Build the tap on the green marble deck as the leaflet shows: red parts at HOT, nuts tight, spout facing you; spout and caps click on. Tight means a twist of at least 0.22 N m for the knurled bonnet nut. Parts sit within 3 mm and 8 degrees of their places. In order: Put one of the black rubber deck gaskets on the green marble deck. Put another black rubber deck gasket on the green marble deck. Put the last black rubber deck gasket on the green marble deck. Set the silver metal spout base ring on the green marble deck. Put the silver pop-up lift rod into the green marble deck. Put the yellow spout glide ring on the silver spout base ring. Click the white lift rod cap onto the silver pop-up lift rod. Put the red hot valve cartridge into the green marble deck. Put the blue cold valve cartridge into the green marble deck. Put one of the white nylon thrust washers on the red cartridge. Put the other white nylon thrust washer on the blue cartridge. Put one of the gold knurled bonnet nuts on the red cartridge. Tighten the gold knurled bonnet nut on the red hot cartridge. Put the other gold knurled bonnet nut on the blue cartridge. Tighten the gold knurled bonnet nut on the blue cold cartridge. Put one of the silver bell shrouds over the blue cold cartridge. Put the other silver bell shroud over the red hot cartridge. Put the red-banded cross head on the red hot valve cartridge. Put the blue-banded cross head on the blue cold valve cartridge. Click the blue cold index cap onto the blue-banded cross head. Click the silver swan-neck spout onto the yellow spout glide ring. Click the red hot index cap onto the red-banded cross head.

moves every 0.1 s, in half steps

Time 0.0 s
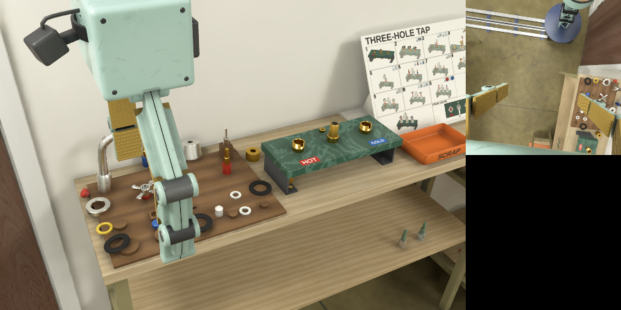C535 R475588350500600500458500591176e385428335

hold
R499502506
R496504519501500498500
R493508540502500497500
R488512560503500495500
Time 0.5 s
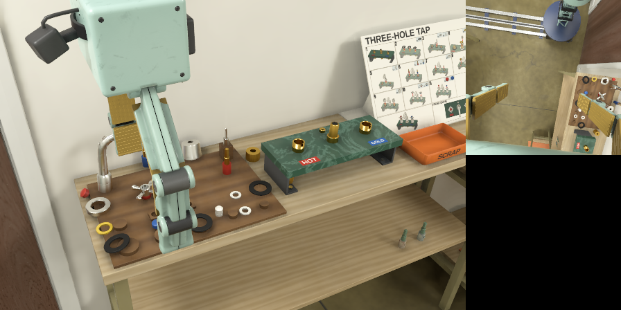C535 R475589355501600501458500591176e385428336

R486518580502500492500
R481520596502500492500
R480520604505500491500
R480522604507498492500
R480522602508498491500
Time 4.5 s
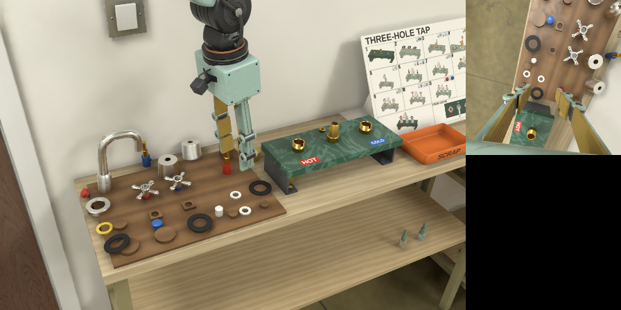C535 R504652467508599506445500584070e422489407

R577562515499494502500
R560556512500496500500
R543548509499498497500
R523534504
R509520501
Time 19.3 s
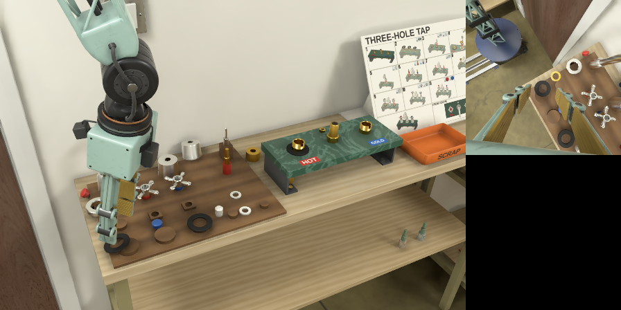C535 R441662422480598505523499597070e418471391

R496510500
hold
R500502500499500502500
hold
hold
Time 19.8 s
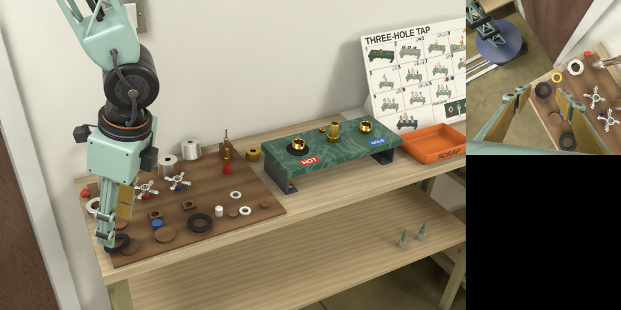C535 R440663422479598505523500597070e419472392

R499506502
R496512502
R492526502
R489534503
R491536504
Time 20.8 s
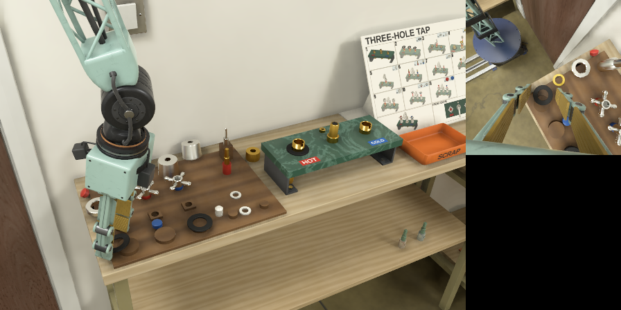C535 R438672422478598505523500597070e422479396

hold
R500500500500500500476
hold
hold
hold
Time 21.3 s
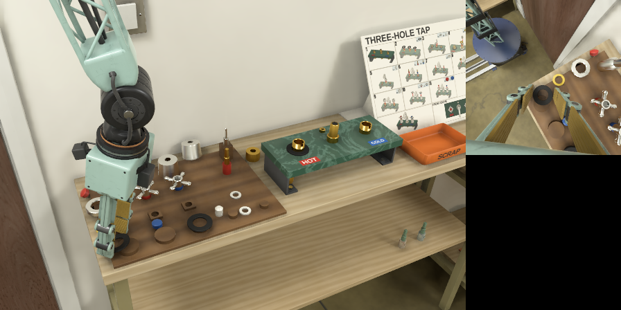C535 R438672422479598505523500597055e422479396

hold
hold
hold
hold
R502494501
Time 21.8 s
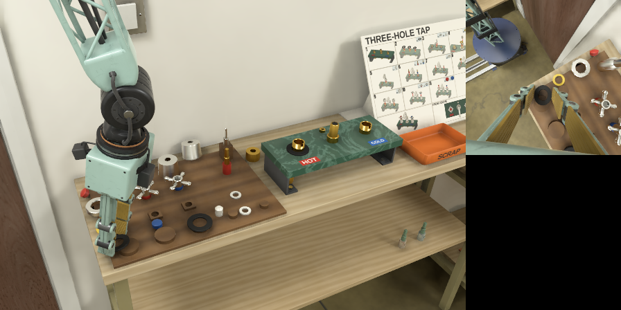C535 R438672422479598505523500597049e422479396

R503486502499502502500
R516476509501506503500
R531470518502512504500
R553468529503520506500
R572470540504526509500
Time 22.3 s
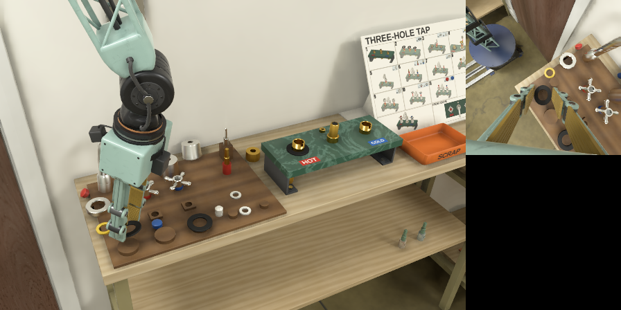C535 R446665427476597508534500594049e422477393

R586476548505530512500
R591478551506534510500
R590480553508534510500
R590480553509534508500
R592480552510534506500
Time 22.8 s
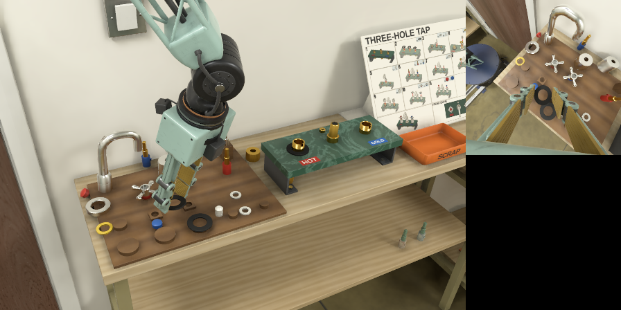C535 R470659441471594519560502580049e431485390

R592480552512536507500
R594480553513536505500
R592480552513534505500
R591478554514534504500
R592480552514536504500
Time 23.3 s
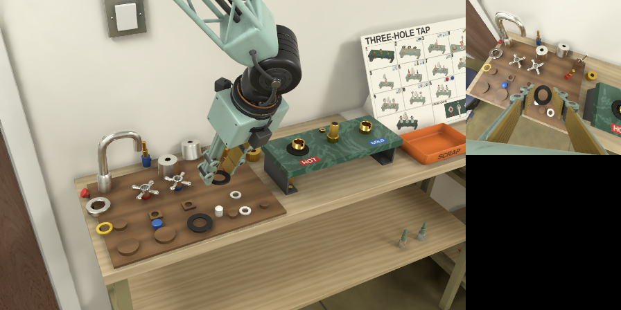C535 R494653455473590535582502558049e439496387

R592480552515536502500
R591480554515536502500
R593478555515536502500
R594480553516536500500
R594480553517538498500
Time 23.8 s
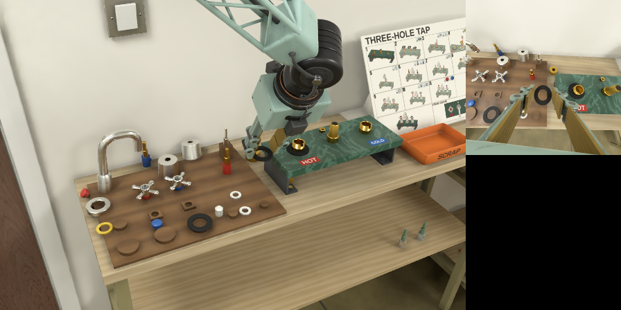C535 R519647469482585550595502530049e446507386

R592478552515538497500
R594478553515536497500
R594480553516536496500
R595480551516538496500
R594478553516538496500
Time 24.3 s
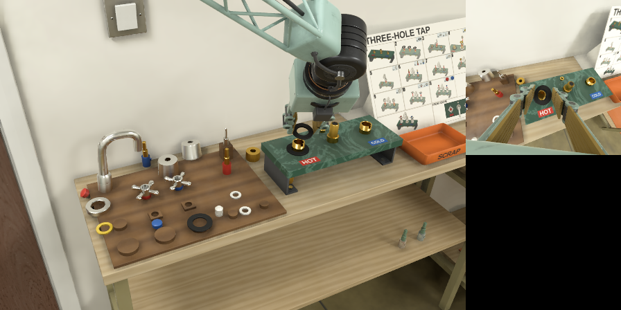C535 R543641483499579562600502499049e450517387

R591482551515536495500
R586486548514534492500
R570492539514528492500
R552502530511522493500
R531508518508514495500
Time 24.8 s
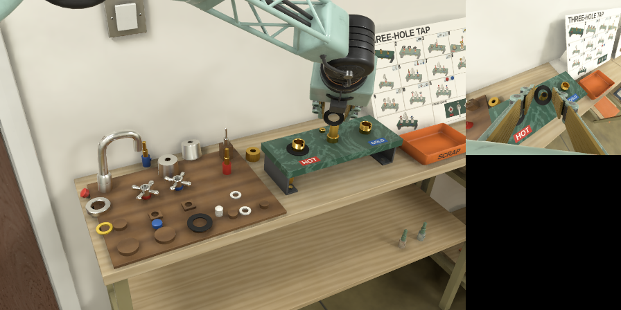C535 R561639493515573566597501476049e452527390

R513510510
R505506503503504495500
hold
hold
hold
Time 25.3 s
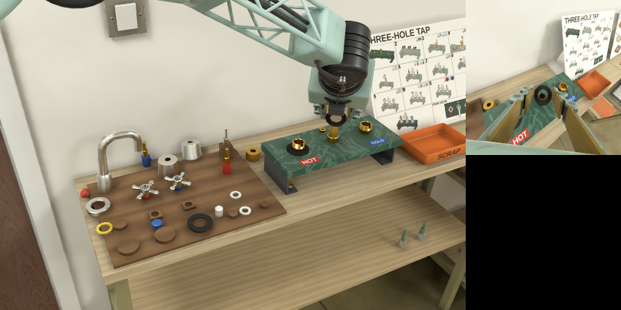C535 R562640494518572567597500474049e451527391

R500510500
R500518500
R502530501
R500534500
R500538500
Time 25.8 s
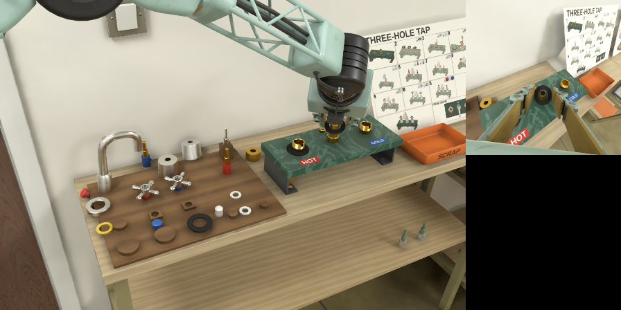C535 R562646494518572567597500474049e452531391

R500536500
R502530501
R502520501497500501500
R501512503495500501493
R499508506493500500500
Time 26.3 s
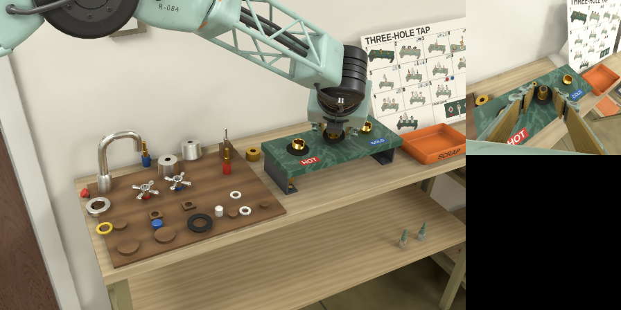C535 R562652494517574565597500474053e453536392

R499502509489500503500
R502502508484502504500
R503500506481502505500
R503500506479500504500
R503502506479500504500
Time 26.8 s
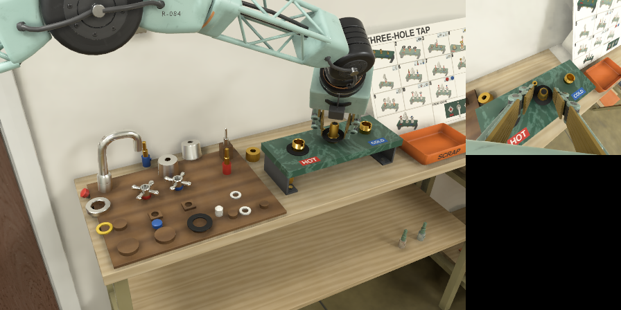C535 R563653496514584552597500475054e452544397

R503504506482502503500
R502508504487502502500
R502514501493500500500
R502516501
R502508501
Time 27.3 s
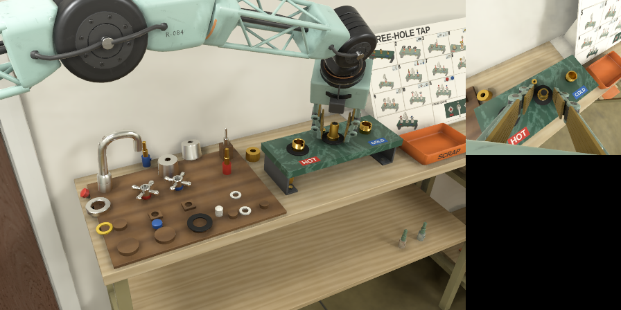C535 R563655496512589544597499474054e452555402

hold
hold
hold
R500502500500500500512
hold
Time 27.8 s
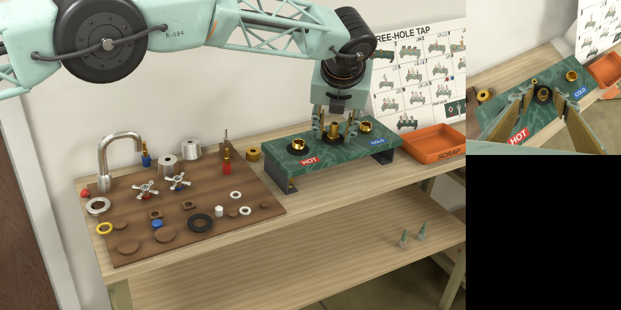C535 R563655496512589545597500474058e452555402

hold
hold
R500498500
R498492496
R493478489500500500504
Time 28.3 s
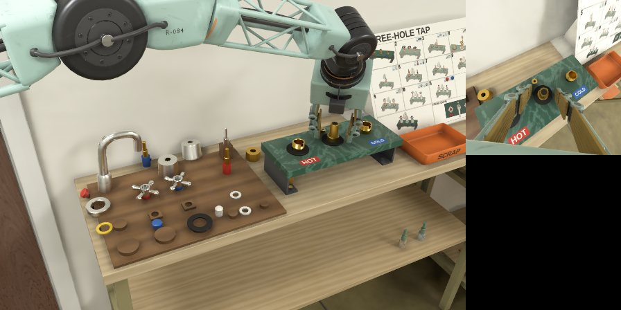C535 R562655496512589545597500474066e452554401

R487458479503498499500
R476446470503496499500
R465444461503494499500
R455448458504494500500
R443456450506492501500
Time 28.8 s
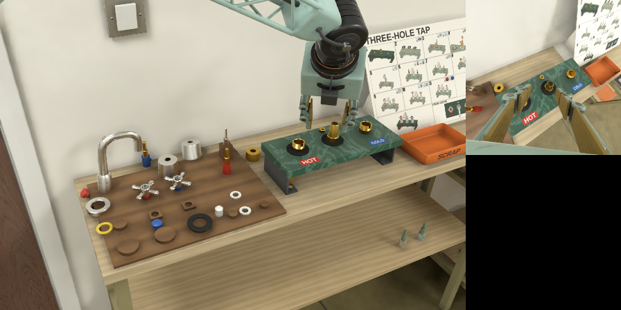C535 R554642486513586550597498477070e448524395

R433470444506490501500
R427484439505488503500
R423494434505488503500
R421500433505488503500
R418498434507488504500
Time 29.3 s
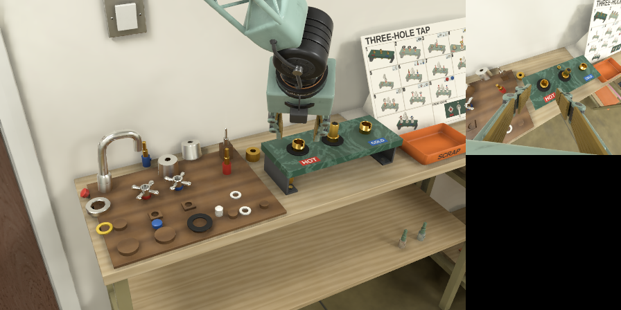C535 R536639471511582556599497484070e442497383

R422500436506488506500
R422502436506488506500
R421508437507486504500
R424516437507486504500
R426528440508486507500
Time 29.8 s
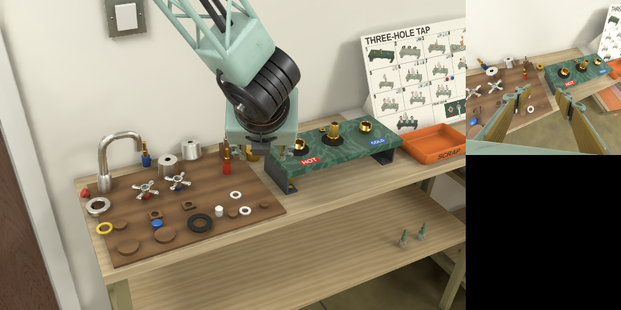C535 R513641451507577563600497493070e438484372

R429540442508488507500
R431548443509488505500
R431552443509488505500
R431554443509486505500
R433554444508488502500
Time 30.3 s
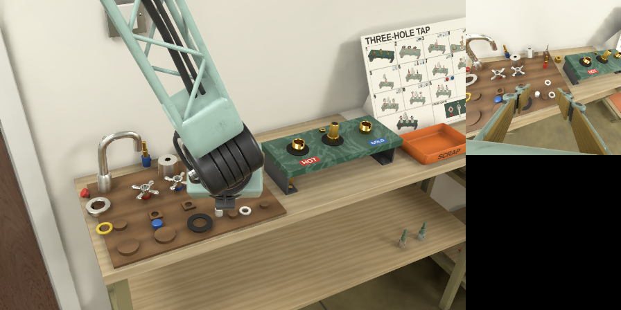C535 R494653435500572569600499502070e443486362

R438552452508488502500
R444550460507490504500
R459546478504492505500
R472534493502494504500
R486524504
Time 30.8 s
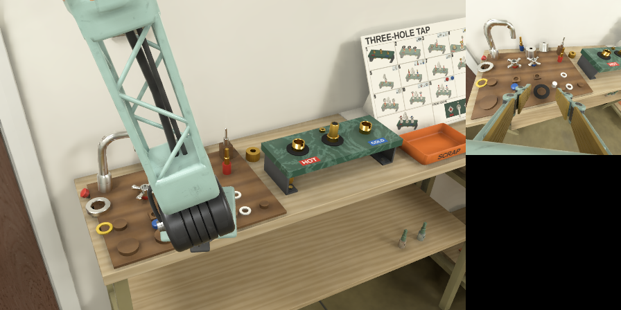C535 R483664427496568573600499507070e450494357

R496514507
R500506507
R501502503500498500500
hold
hold
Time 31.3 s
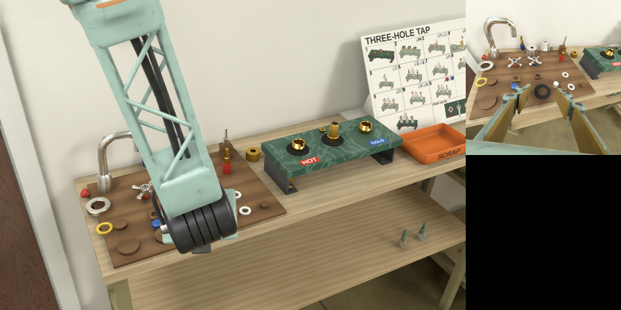C535 R482666428494568573600499508070e450496358

R500504504
R498510511
R498518520
R496524526
R496524526
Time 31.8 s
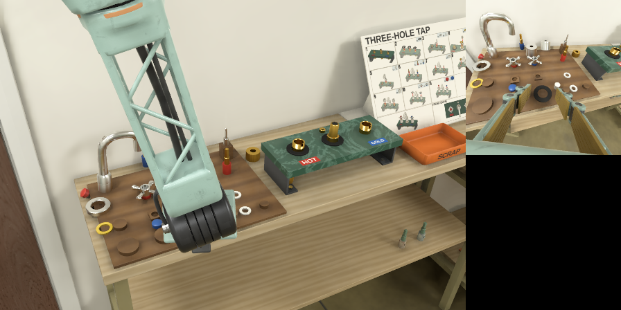C535 R482669432494568573600500509070e451499361

R500518521
R500510512
R499506506
R499502502
hold
hold
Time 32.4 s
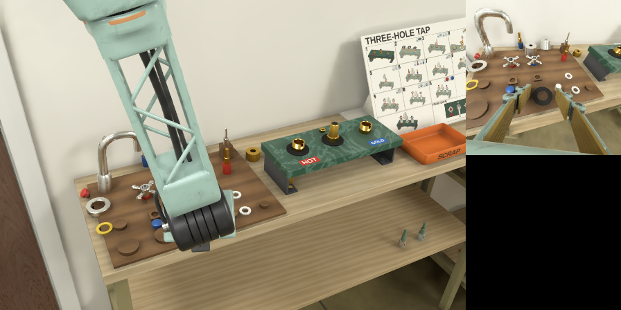C535 R482672435494568573600500508070e452502364

R500500500500500500476
hold
hold
hold
hold
hold
